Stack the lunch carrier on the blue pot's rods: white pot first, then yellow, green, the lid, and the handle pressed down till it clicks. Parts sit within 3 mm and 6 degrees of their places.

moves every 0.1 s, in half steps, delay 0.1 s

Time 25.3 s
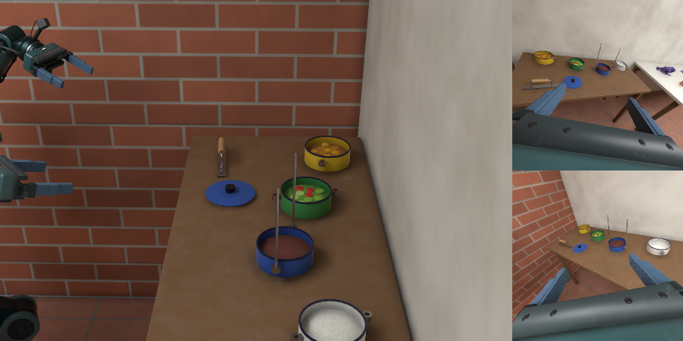C530 R402667528574535558563495423110e361712456 L381668658585534459458495409110e289704705

hold
B503500499
B510501495
B521501490
B532502484
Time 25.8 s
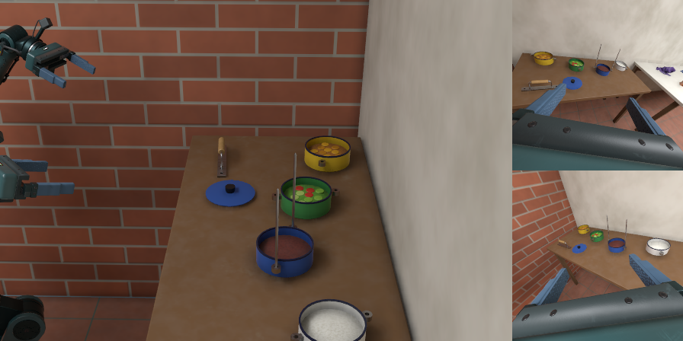C530 R404667528574535557562495422110e362712456 L384668658584534458457495410110e291704705

B542502480
B550503475
B557503472
B563503469
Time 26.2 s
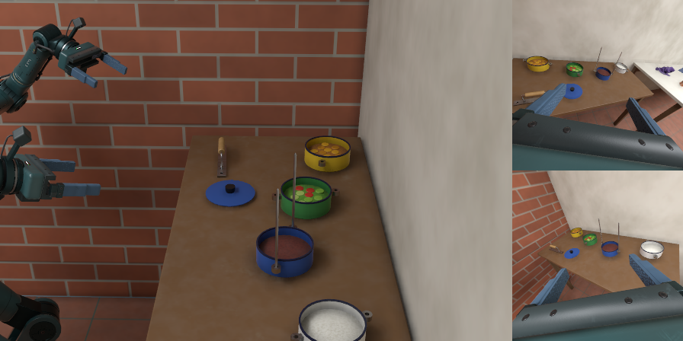C530 R418667527578535552557495418110e371712458 L407668658582534453452495413110e314704711

B567503468
B570503466
B570503466
B570503466
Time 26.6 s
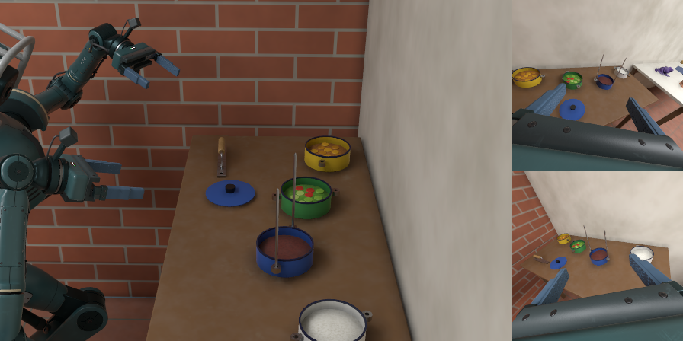C530 R441667524582535545549495413110e386712460 L442668656577534445444495418110e354704717

B567503467
B563503469
B556503472
B550503475
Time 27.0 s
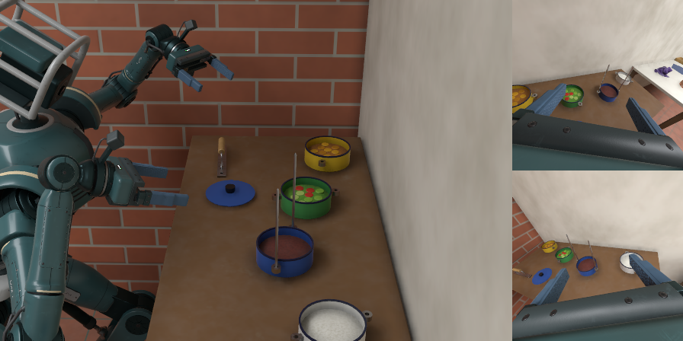C530 R464667518587535536540495409110e405712460 L479668649571534438435495424110e403704719

B541503480
B531502485
B521501490
B510500495
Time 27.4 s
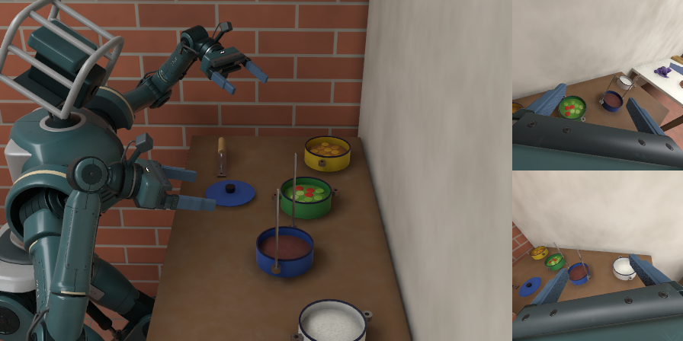C530 R474667515588535532536495407110e412712459 L495668645568534435432495427110e420704718

hold
hold
hold
hold
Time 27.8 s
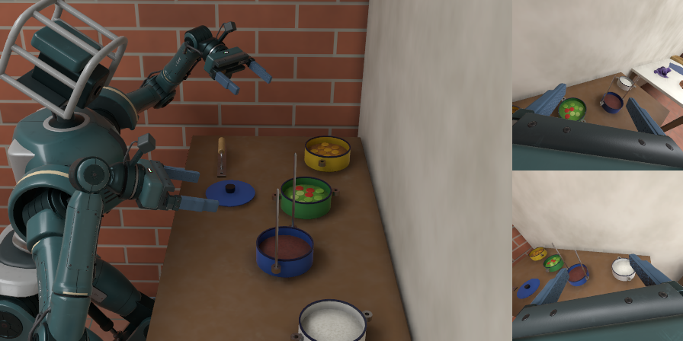C530 R475667514588535532535495407110e413712459 L496668644567534434432495427110e424704718

hold
R510510501499502504460
R522522503499504508460
R540540503500508514460
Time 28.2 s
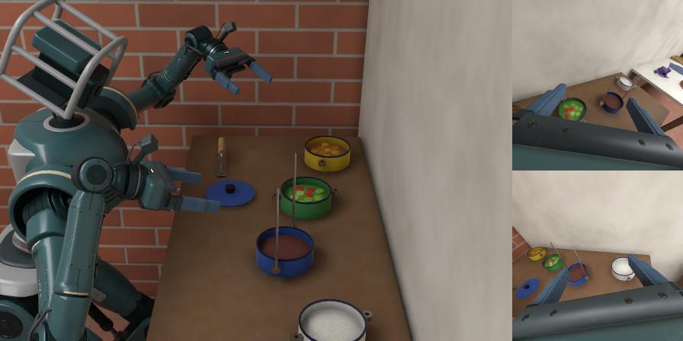C530 R477669514588536531535495406101e413711459 L496668644567534434432495427110e424704718

R556554505499512520460
R568564507499514524460e497458490
R572568505499516526461e530472502
R574574505499516526500e562502518
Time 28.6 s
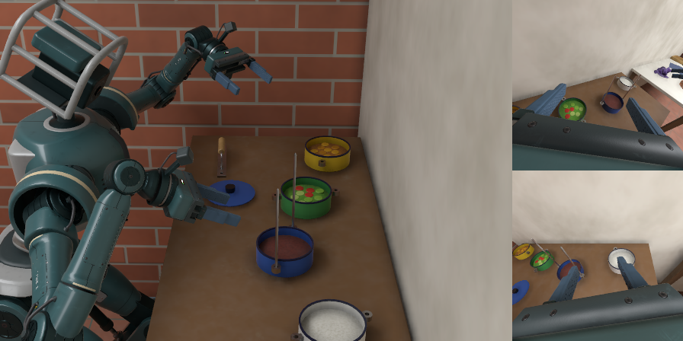C530 R490682515583552522525500403061e414704457 L496668644567534434432495427110e424704718

R576576508499516526500
R575576510498516528500
R573574509498516528500
R574574507498516528500
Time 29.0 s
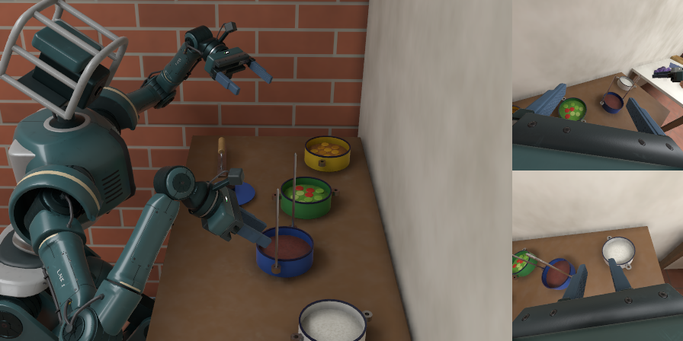C530 R504696517574566513516502401040e426708462 L496668644567534434432495427110e424704718

R574574507498516528500
R573574509498516528500
R575574512498516528500
R573574509498516528500
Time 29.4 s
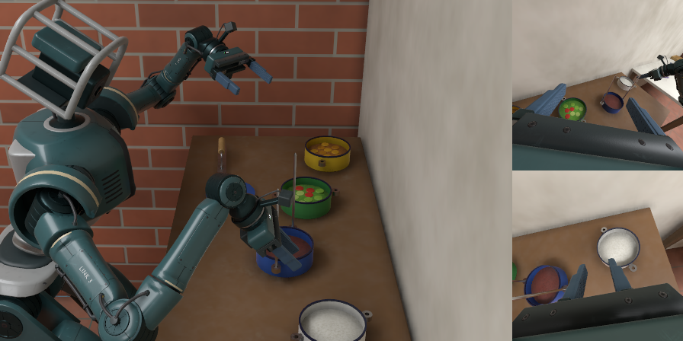C530 R521714518558581503502503400040e443712475 L496668644567534434432495427110e424704718

R571572509499516526500
R569570511499514526500
R563564510499512524500
R547546508500510516500
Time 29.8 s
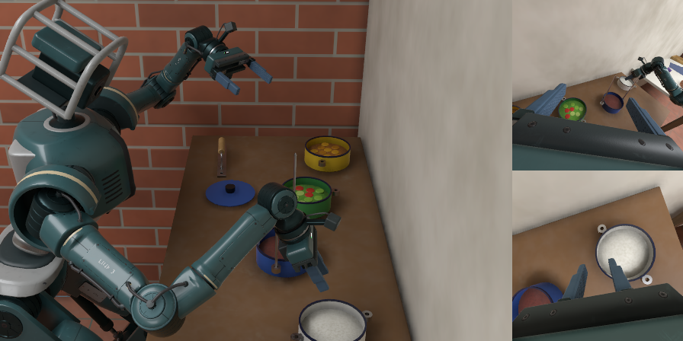C530 R534727520543590498492501400040e452712484 L496668644567534434432495427110e424704718

R528528505499508510500
R514514504
R508506501
R504500501
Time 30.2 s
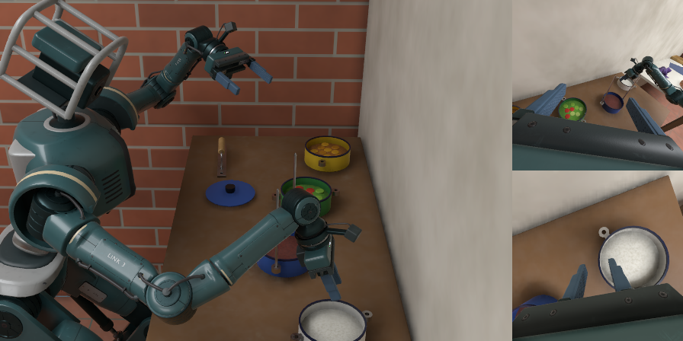C530 R539733521537593495488500401040e458711491 L496668644567534434432495427110e424704718

hold
hold
hold
R498508500
R498518500502500502500
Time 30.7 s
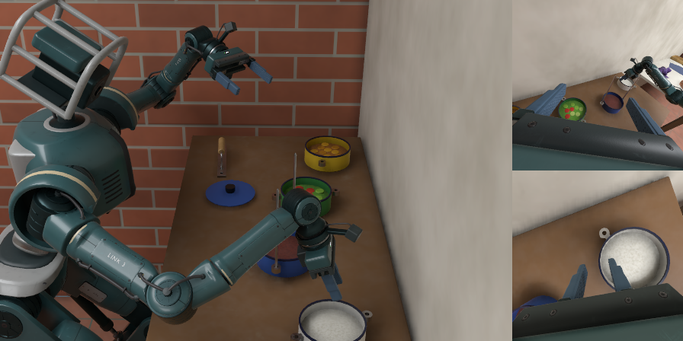C530 R540733521538593495488500401040e458711491 L496668644567534434432495427110e424704718

R498534498
R498542500500500502460
R498536500
R500524500
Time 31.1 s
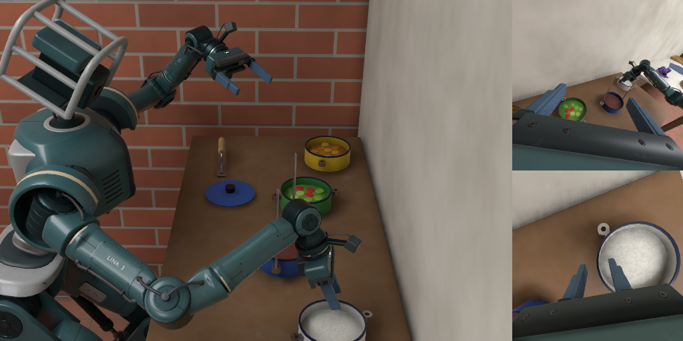C530 R539740521536593495488500401040e457714491 L496668644567534434432495427110e424704718

R500514500
hold
R500500500
hold
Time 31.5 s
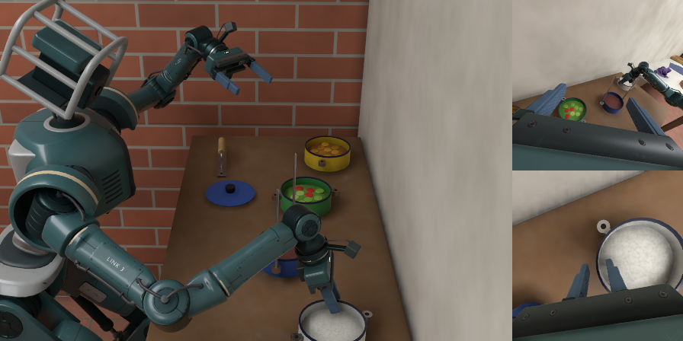C530 R539743521536593495488500401026e456716491 L496668644567534434432495427110e424704718

hold
hold
hold
R500500500
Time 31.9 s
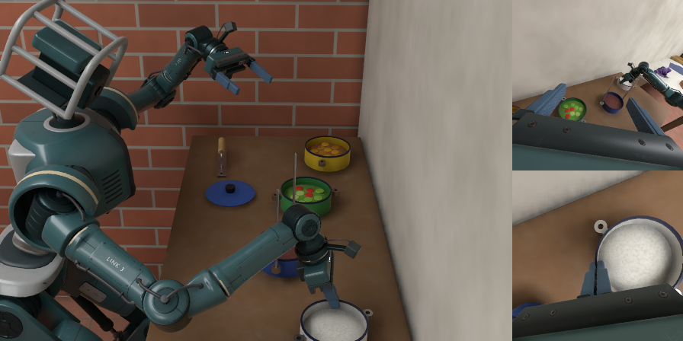C530 R539742520536593495488500401002e456716491 L496668644567534434432495427110e424704718

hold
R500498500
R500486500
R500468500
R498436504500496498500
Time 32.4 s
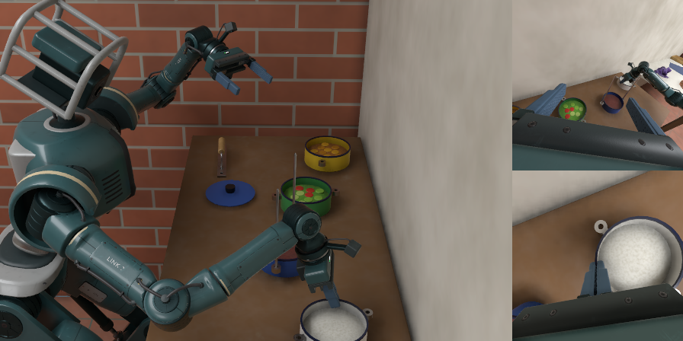C530 R539741520536593495488500401001e456715491 L496668644567534434432495427110e424704718

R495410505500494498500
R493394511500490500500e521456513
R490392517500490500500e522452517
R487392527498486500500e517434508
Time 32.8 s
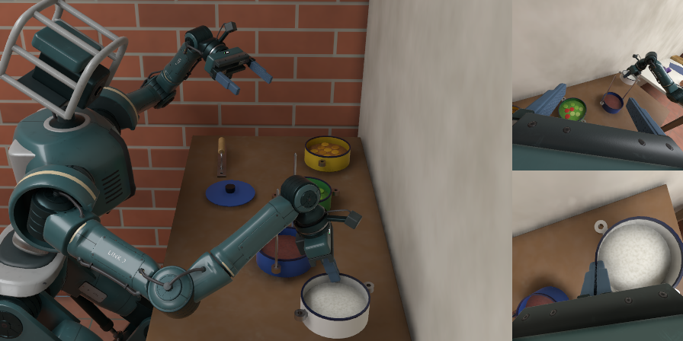C530 R538720523537593498494501400001e460706493 L496668644567534434432495427110e424704718

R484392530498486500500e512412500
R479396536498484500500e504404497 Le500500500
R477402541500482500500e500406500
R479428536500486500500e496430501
